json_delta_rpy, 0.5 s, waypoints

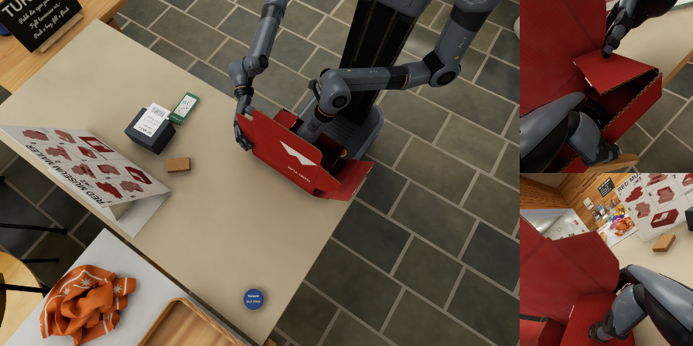R 569 -77 894, 11 93 -35, 97 -18 -16, 68, tips 19 8 125, 27 90 125, 6 95 125, -18 107 121. L 458 39 823, -15 1 -99, -98 14 15, 39, tips 17 -19 124, 26 -74 124, 6 -75 124, -15 -76 121. Base. Camera 930 245 1821, -26 -24 -93, -61 79 -4

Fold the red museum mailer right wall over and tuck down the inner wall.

{"right": {"position": {"x": -2.4, "y": 6.3, "z": -5.6}, "rotation": {"roll": -2.9, "pitch": -6.3, "yaw": -1.9}, "grip": 0.52, "thumb": {"thumb_x": -2.0, "thumb_y": 3.9, "thumb_z": 0.6}, "index": {"index_x": 0.1, "index_y": -2.5, "index_z": 0.2}, "middle": {"middle_x": 0.0, "middle_y": -6.6, "middle_z": 0.0}, "ring": {"ring_x": 0.2, "ring_y": -0.6, "ring_z": 0.9}}, "left": {"position": {"x": -3.5, "y": 1.0, "z": -10.1}, "rotation": {"roll": 0.7, "pitch": 1.5, "yaw": 0.0}, "grip": 0.43, "thumb": {"thumb_x": 0.5, "thumb_y": -1.1, "thumb_z": 0.1}, "index": {"index_x": 0.0, "index_y": -3.7, "index_z": 2.0}, "middle": {"middle_x": 0.0, "middle_y": -0.3, "middle_z": -0.3}, "ring": {"ring_x": 0.3, "ring_y": 0.8, "ring_z": -0.1}}, "base": {"forward": 0.0, "left": 0.0, "turn_left": 0.1}}
